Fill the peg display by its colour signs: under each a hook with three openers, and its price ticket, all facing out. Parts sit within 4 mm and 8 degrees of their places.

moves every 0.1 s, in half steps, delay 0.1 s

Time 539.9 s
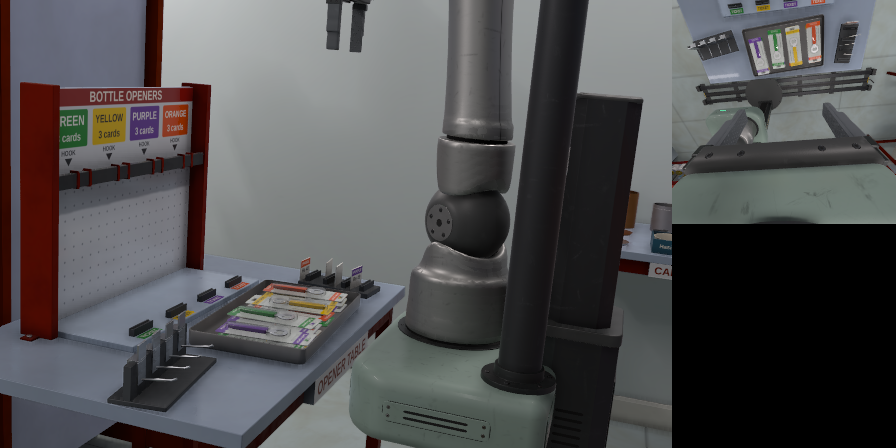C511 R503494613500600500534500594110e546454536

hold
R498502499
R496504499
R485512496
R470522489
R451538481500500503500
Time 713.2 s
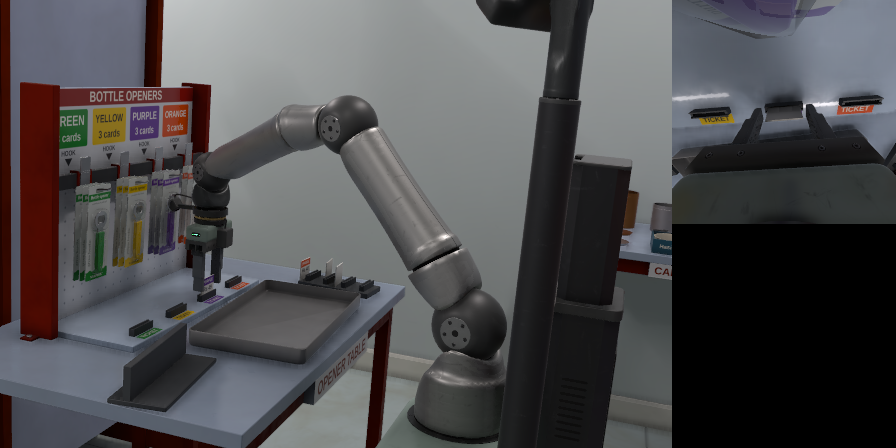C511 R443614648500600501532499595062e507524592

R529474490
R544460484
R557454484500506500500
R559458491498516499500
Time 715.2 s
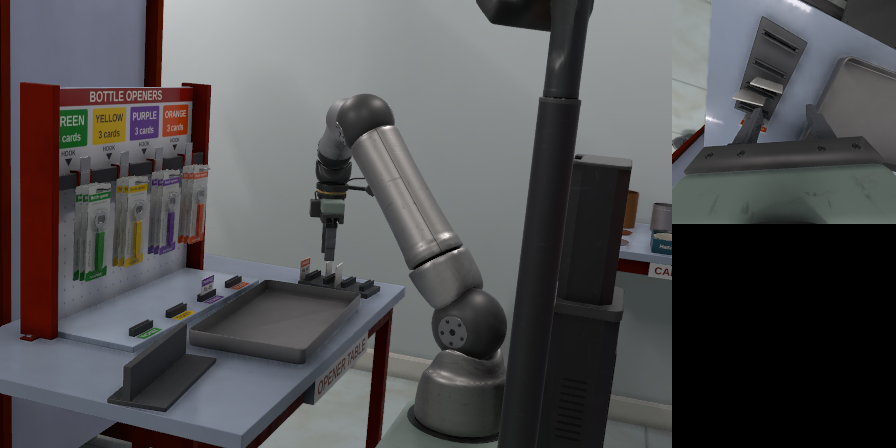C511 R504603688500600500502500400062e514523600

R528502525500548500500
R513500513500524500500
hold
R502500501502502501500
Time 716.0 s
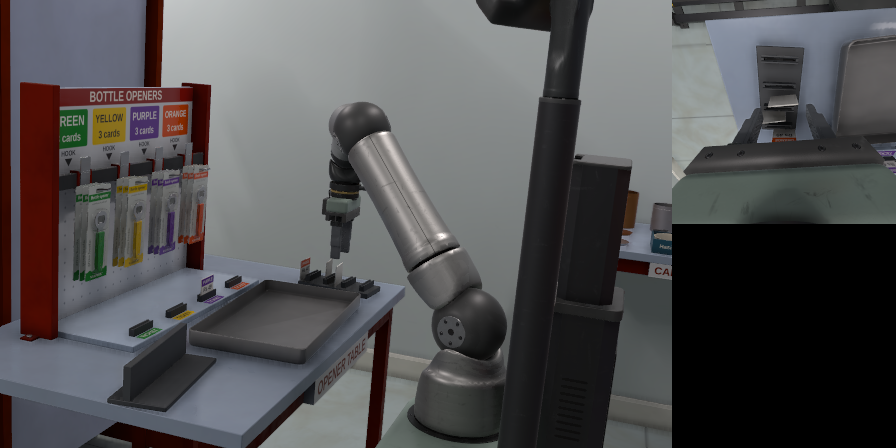C511 R510604693500600500470500405062e513527604

hold
R500504500
R500510500
R500522500
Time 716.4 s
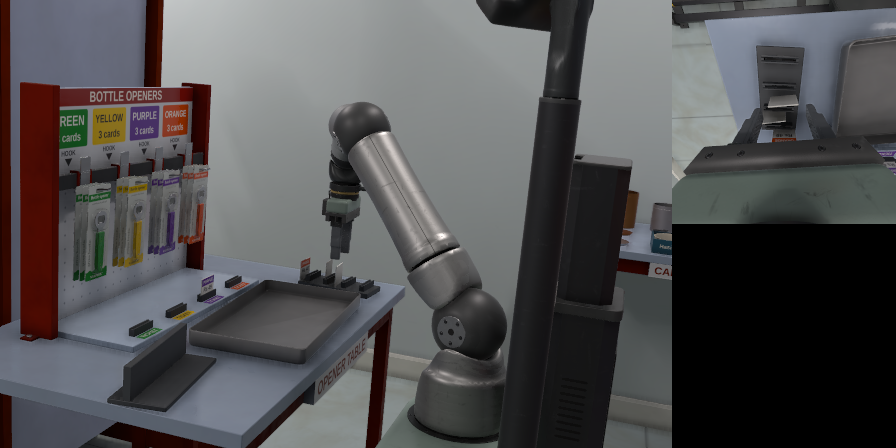C511 R510604693500600500470500404062e513527604

R502534501
R502540501
R502536501
R500524500
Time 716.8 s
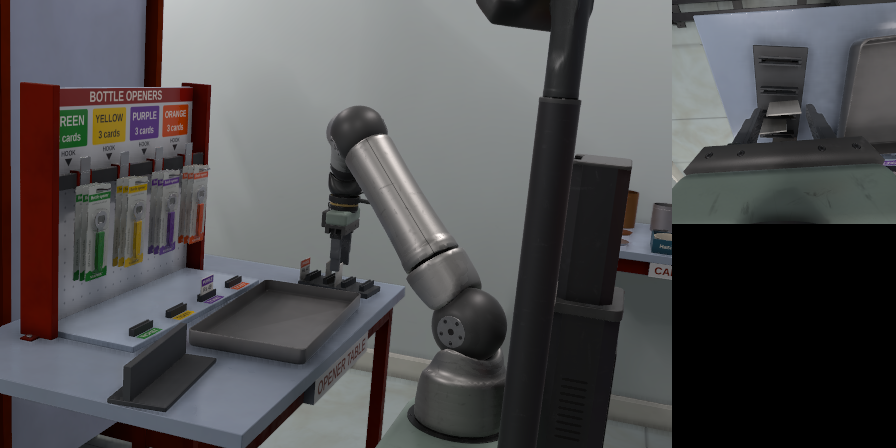C511 R510612693500600500470500404062e512529606

R500514500
hold
hold
hold
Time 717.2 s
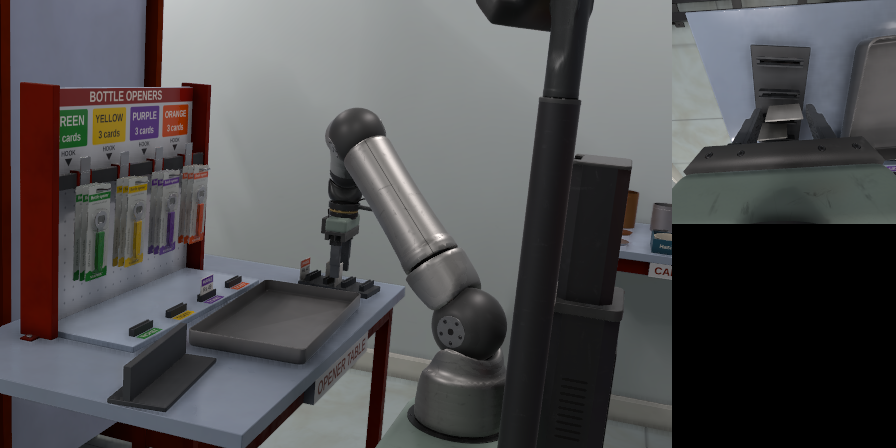C511 R510614693500600500470500404062e511530607

hold
hold
hold
hold
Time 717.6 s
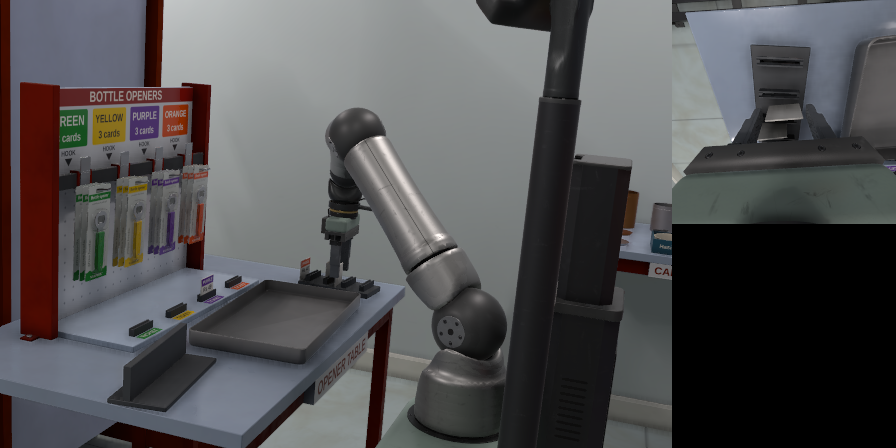C511 R510614693500600500470500404062e511530607

hold
hold
hold
hold
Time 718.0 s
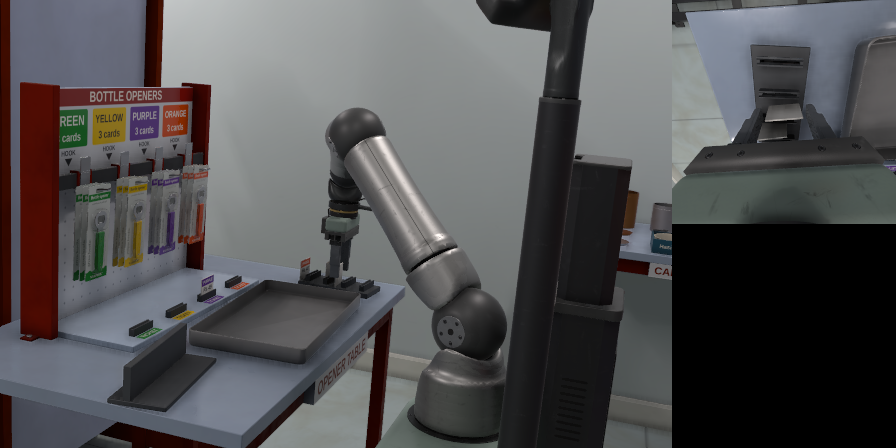C511 R510614693500600500470500404062e511530607

hold
hold
R500500500500500497460
R500500500500500497460
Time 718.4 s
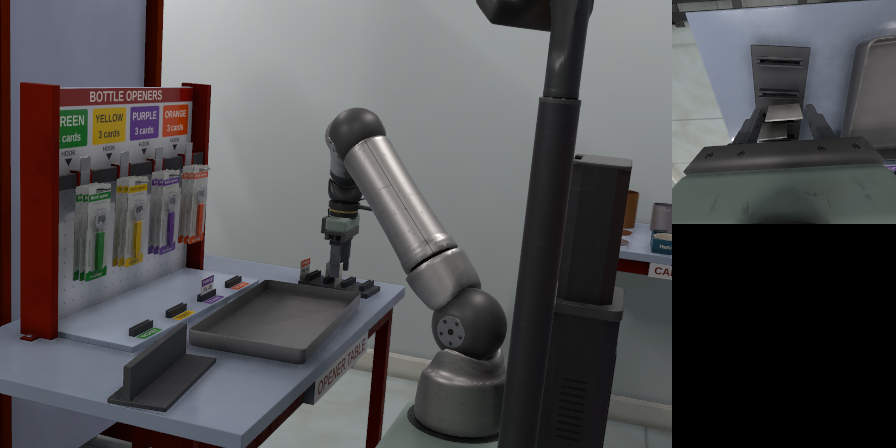C511 R510614693500600500470500404062e511530607

R498500499500500500460
R500500500500500500490
R500498500500500500490
R500492500500500500490
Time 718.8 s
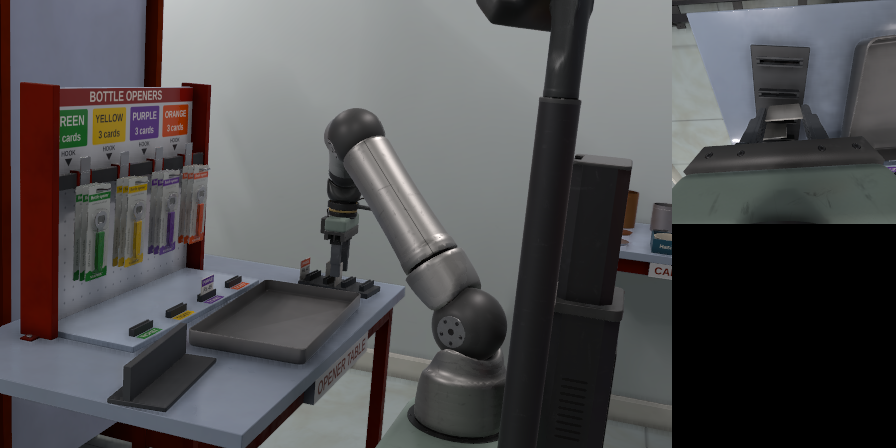C511 R510614693501600500470500404049e511530606

R500474500
R500450500
R500438497500496500500
R493442492500490500500
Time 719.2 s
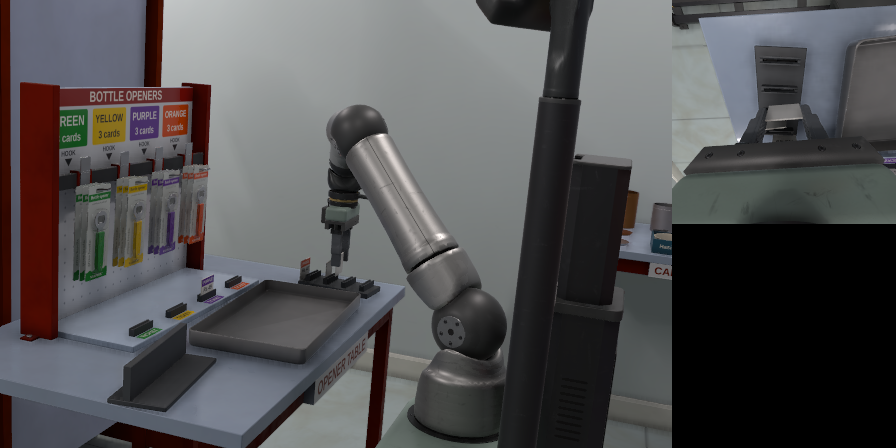C511 R510606693501600500471500404049e512528605

R482458478500474500500
R464478456500450500500
R445496435500426500500
R430502418498406499500
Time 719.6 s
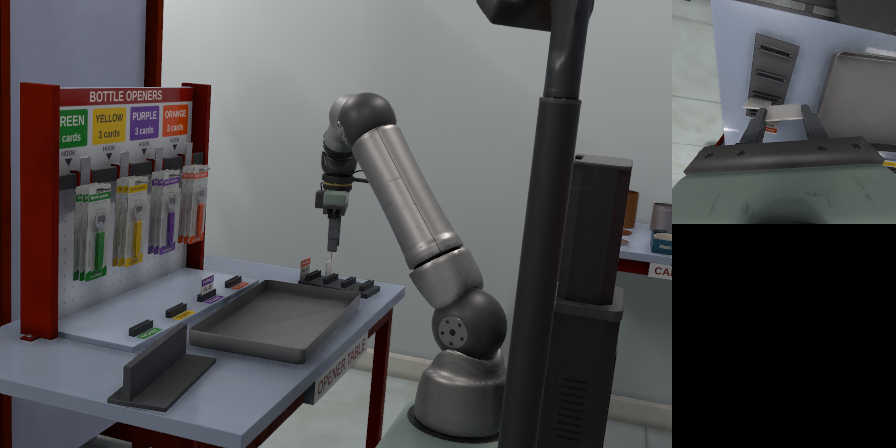C511 R504599686500600500499500400049e515523599

R426502410500396500500
R426502407499394502500
R425502409497396500500
R425502409498396499500
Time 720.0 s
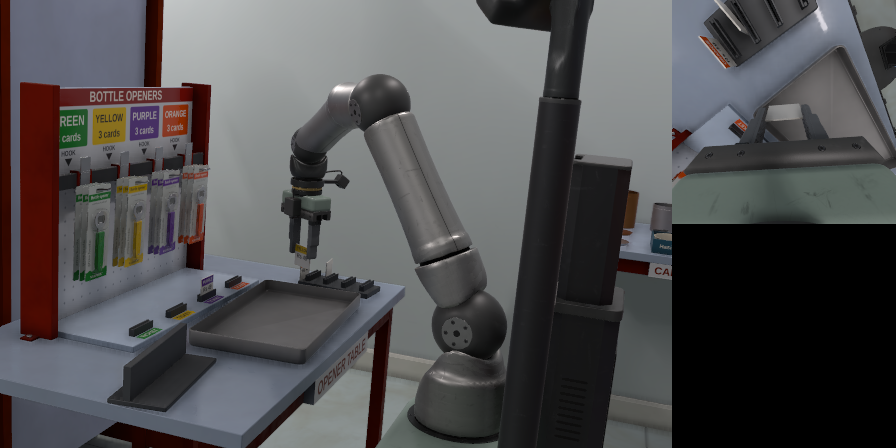C511 R487599666500600501571500429049e519514587

R423502407500394500500
R425500409500394500500
R425502409498394499500
R425502409499394502500
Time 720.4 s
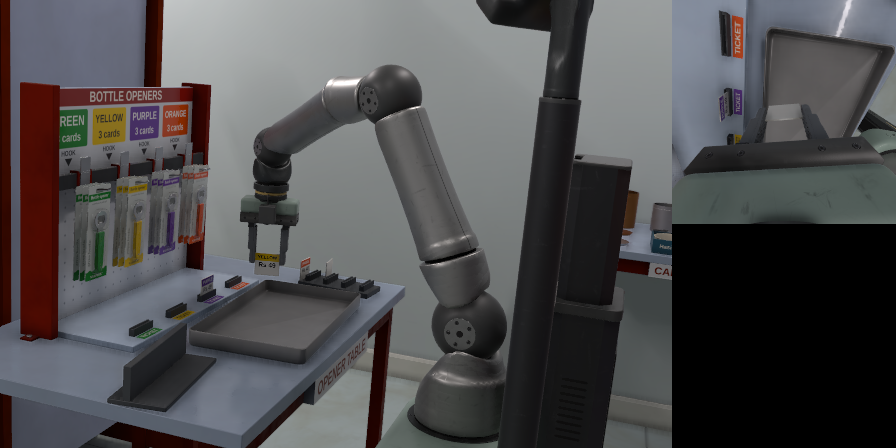C511 R471600646500600501600500504049e523510579

R425502409499394502500
R423504410500396500500
R419508419500404500500
R421514436498418499500
